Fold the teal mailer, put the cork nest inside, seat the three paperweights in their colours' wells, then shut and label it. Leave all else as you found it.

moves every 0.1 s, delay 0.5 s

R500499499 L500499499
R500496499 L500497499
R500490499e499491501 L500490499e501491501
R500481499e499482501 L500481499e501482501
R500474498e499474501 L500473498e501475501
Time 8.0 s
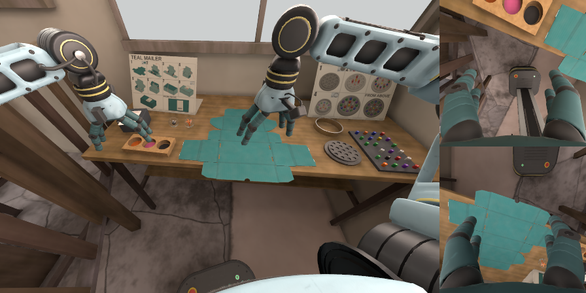C547 R531564326500600500403500475112t519434631i519566631m481566631r481434631e598523293 L430572329500600500597500525112t519566631i519434631m481434631r481566631e393528262

R500473498e499473501 L500473498e500474501
R500477498e500476501 L500477498e500477501
R500486499e499484501 Le500485501
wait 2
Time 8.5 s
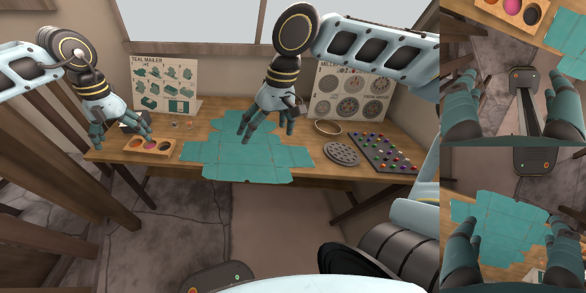C547 R531564326500600500403500475112t519434631i519566631m481566631r481434631e598524292 L430571329500600500597500525112t519566631i519434631m481434631r481566631e393529262

hold
L500498499
hold
hold
B501499497
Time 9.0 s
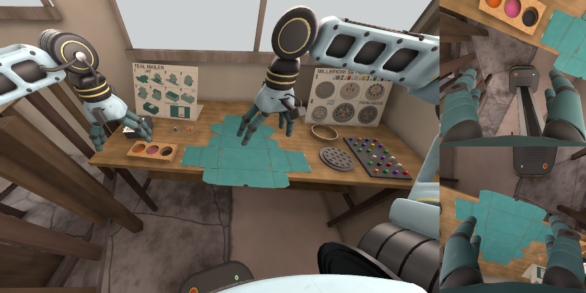C547 R531565326500600500403500475112t519434631i519566631m481566631r481434631e598523293 L430572329500600500597500525112t519566631i519434631m481434631r481566631e392528262

B504495485
B508488468
B512482452
B515477440
B516475433
B517474431
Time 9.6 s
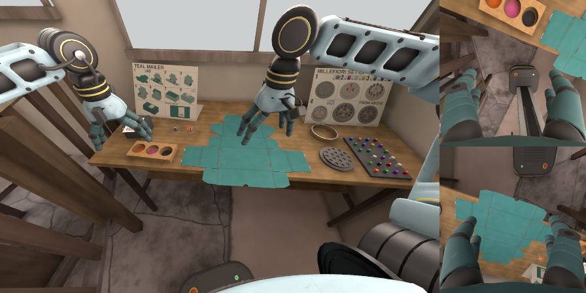C547 R531564326500600500403500475112t519434631i519566631m481566631r481434631e598523293 L430572329500600500597500525112t519566631i519434631m481434631r481566631e393528263

B516476435
L499499497 B514479443
B510484457
B506490474
hold
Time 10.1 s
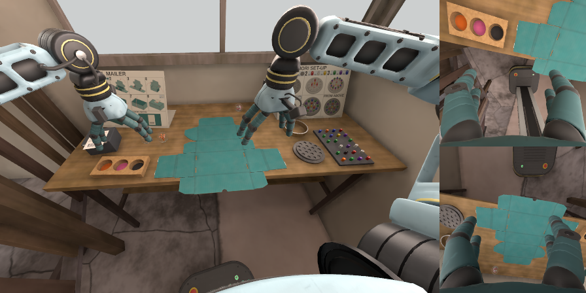C547 R531565326500600500403500475112t519434631i519566631m481566631r481434631e598523292 L430572329500600500597500525112t519566631i519434631m481434631r481566631e393528262

hold
hold
hold
hold
hold
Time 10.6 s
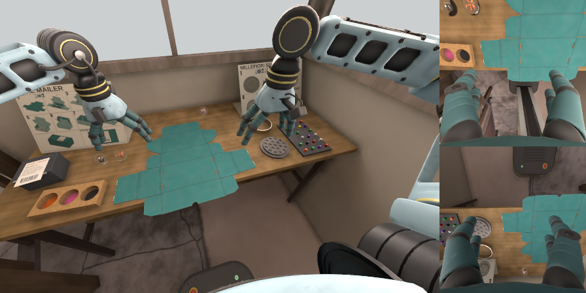C547 R530565325500600500403499475112t519434631i519566631m481566631r481434631e597523291 L429572328500600500597501525112t519566631i519434631m481434631r481566631e391528261

hold
hold
hold
L502501499500500499500
L509503501501501495500
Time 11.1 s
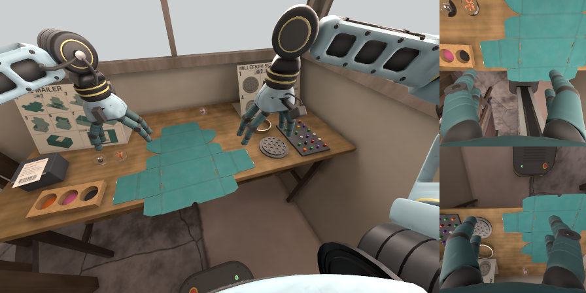C547 R531565326500600500403500475112t519434631i519566631m481566631r481434631e598523293 L430572329500600500597500525112t519566631i519434631m481434631r481566631e393528262

L519506504503501489500
L532509507504501481500
L544509509506501472500e495516502
L556507512507499464500e493522501
L564498515509496457500e491525499
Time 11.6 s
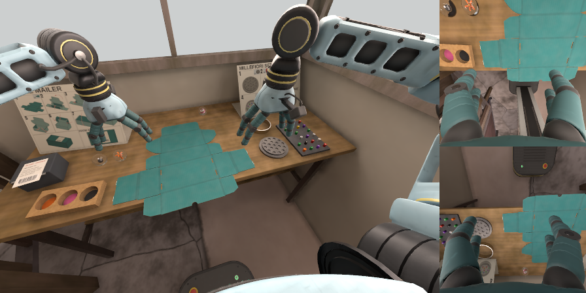C547 R531564326500600500403500475112t519434631i519566631m481566631r481434631e598523293 L430572329500600500597500525112t519566631i519434631m481434631r481566631e393528262

L567487518510491450500e489530497
L562473523510486444500e488535495
L550460529508479439500e488539493
L529450538506471437500e487542490
L502447546502462436500e488542487
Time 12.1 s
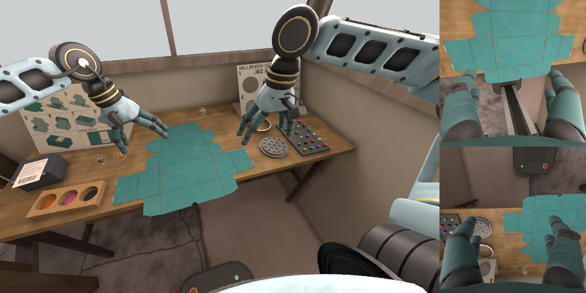C547 R531564326500600500403500475112t519434631i519566631m481566631r481434631e598523292 L445576332529596505593471523112t519566631i519434631m481434631r481566631e391533263

L472452552497455437500e488542483
L447463552490451438500e490543481
L430480547481449439500
L422499539474449441500e497540484
L421520528468451445500e500538486
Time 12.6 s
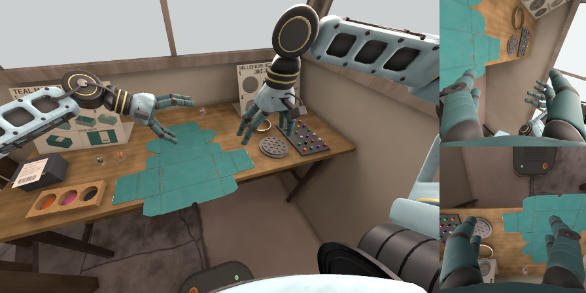C547 R531564326500600500403500475112t519434631i519566631m481566631r481434631e598523292 L471563343584546528538413531112t519566631i519434631m481434631r481566631e387546262

L426543515463454452500e503536488
L436564499458459459500e505534489
L446578483455463466500e505530489
L449581469455467475500e503525487
L452577459457471484500e502520487
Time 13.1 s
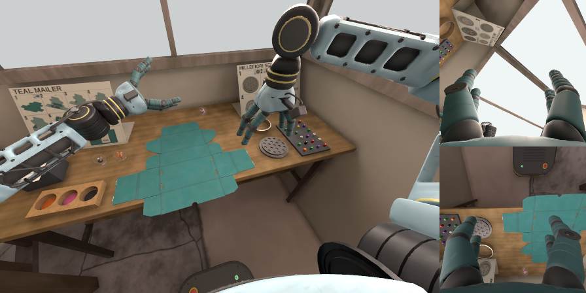C547 R531564326500600500403500475112t519434631i519566631m481566631r481434631e598523292 L451547366558488581436432536112t519566631i519434631m481434631r481566631e383562254

L457569453460476490500e501516487
L465559450463481493500e501513489
L474549451467485494500e501511490
L482537456472489496500e501508493
L488527464478492497500e502506496
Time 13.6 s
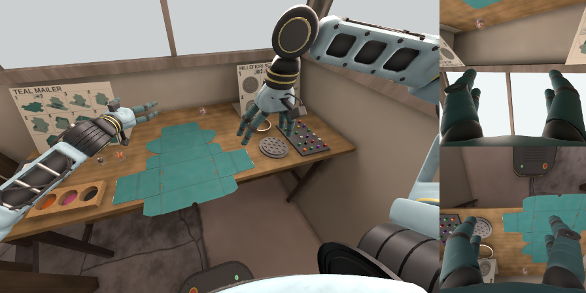C547 R531565326500600500403500475112t519434631i519566631m481566631r481434631e598523292 L422573367503526596400496504112t519566631i519434631m481434631r481566631e383575248

L493517475485495498500e502504499
L496509485491497499500
hold
hold
hold
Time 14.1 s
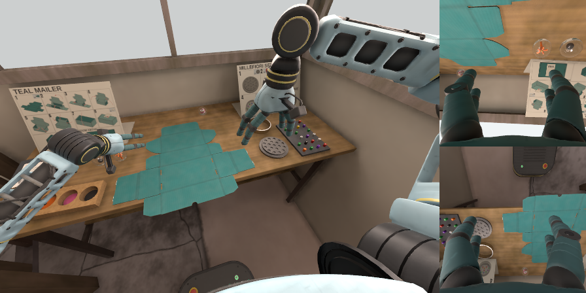C547 R531564326500600500403500475112t519434631i519566631m481566631r481434631e598523293 L407599347485571569403502477112t519566631i519434631m481434631r481566631e383581242

hold
hold
hold
L501499498
hold
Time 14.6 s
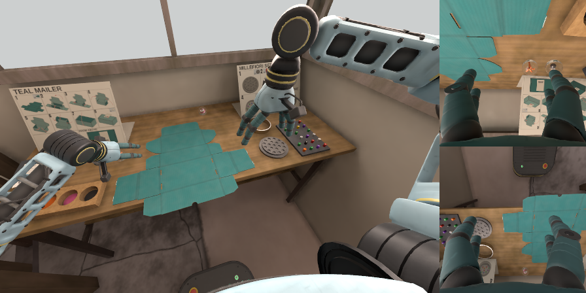C547 R531565326500600500403500475112t519434631i519566631m481566631r481434631e598523293 L405604340483580558404500472112t519566631i519434631m481434631r481566631e383582241

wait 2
R494500523509500503500t500507500i500493500m500493500r500507500 L498513508t500493500i500507500m500507500r500493500
R487500547517499505500t500512500i500488500m500488500r500512500 L496526515500501500500t500488500i500512500m500512500r500488500
R481500566524499507500t500511500e487498510 L496526514t500488500i500512500m500512500r500488500
R480504570526499507500t500511499i500489499m500489499r500511499e487500511 L498515508t500489500i500511500m500511500r500489500
R483523560524499506500t500511500i500489500m500489500r500511500e492506510 L500504502500500500500t500489500i500511500m500511500r500489500
R487544547520499505500t500511500i500489500m500489500r500511500 Lt500489500i500511500m500511500r500489500
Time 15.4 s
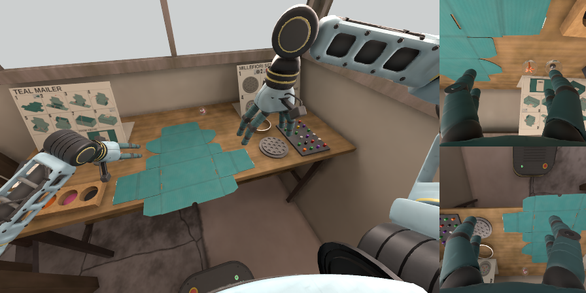C547 R531564326500600500403500475112t519434631i519566631m481566631r481434631e598523293 L405604340483580558404500472112t519566631i519434631m481434631r481566631e383582241

R490560539517499505500t500512500i500488500m500488500r500512500 Lt500489500i500511500m500511500r500489500
R491566536515499505500t500512500i500489500m500489500r500511500 L500499499t500489500i500511500m500511500r500489500
R491568535515499505500t500512500i500489500m500489500r500511500e494524514 Lt500489500i500511500m500511500r500489500
R490568534514499504500t500512500i500488500m500488500r500512500e489523516 Lt500488500i500511500m500511500r500489500
R490569534514499504500t500512500i500488500m500488500r500512500e486526517 Lt500488500i500512500m500512500r500488500
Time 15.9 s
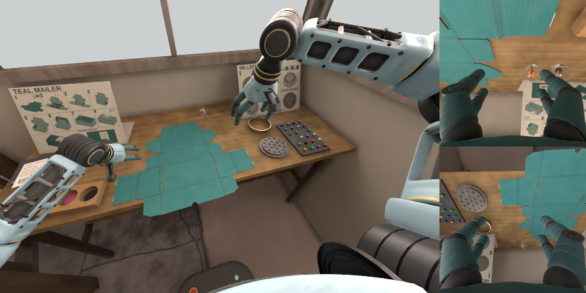C547 R524567350492596528403500474083t519451631i519551631m481551631r481449631e594523296 L404611344484580558404500473084t519549631i519449631m481449631r481551631e385584243

R491565532514499504500t500512500i500488500m500488500r500512500e482528518 Lt500487500i500512500m500512500r500488500
R494547522t500505500i500488500m500488500r500512500e487520512 Lt500494500i500513500m500513500r500487500
R497524510506499502500t500506500i500494500m500494500r500506500 Lt500494499i500506499m500506499r500494499
Ri500494500m500494500r500506500 Li500506499m500506499r500494499
Rt500504499i500495499m500495499r500505499 Lt500495499i500505499m500505499r500495499
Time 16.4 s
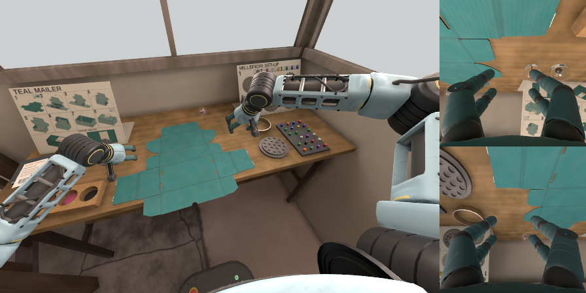C547 R519594368487587547404500473050t519469631i519535631m481535631r481465631e591532302 L404611344483580557404500473051t519532631i519465632m481465632r481535632e385584243

Rt500509497i500487496m500487496r500513496 Lt500492497i500512496m500512496r500487496
Rt500500499i500499500m500499500r500501500 Lt500498500i500504499m500504499r500496499
R500507500t500498501 L500507500t500502501i500499501m500499501r500501501
R499520501 L499519500i500496502m500496502
R498531502 L498531501
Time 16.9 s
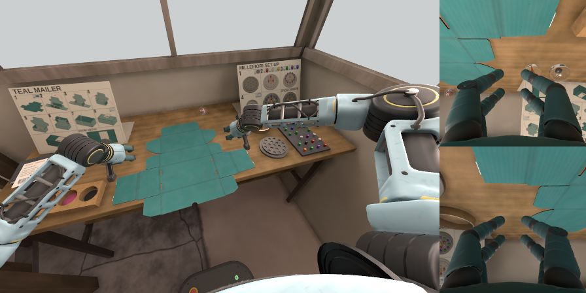C547 R517611377484580557404500472024t519481631i519521631m481521631r481479631e587539307 L404611344483580557404500473025t519520631i519478631m481478631r481521631e385584243

R497538502i500501500m500501500r500499500 L498538501
R498535501 L498536501
R499529500 L500529500
R500520499 L500520499
R500513498 L501513499
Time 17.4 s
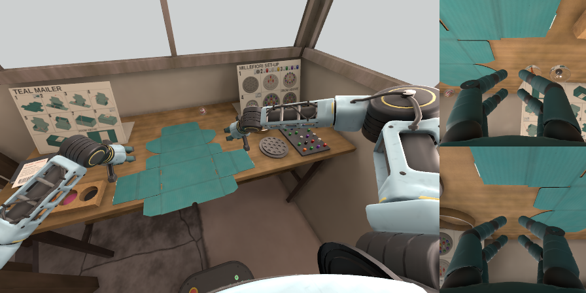C547 R517613377483580558404500472019t519482631i519517631m481517631r481483631e586540308 L404613344483580557404500473018t519517631i519483630m481483630r481517631e385585243

R500508499 L500508499
L500504499
hold
hold
R501500496 L501500496
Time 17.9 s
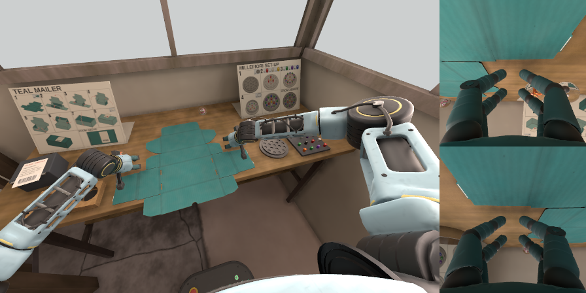C547 R516627378484580558404500472020t519482631i519518631m481518631r481482631e583547310 L403627345484580557404500473020t519518631i519482631m481482631r481518631e387589241

R503499491 L503499491
R507499481 L507499483
R512499472500501500500e516496492 L510499476500501500500
R514499467e519498490 L513499472
R515500466500502500500e522503488 L513499471500502500500
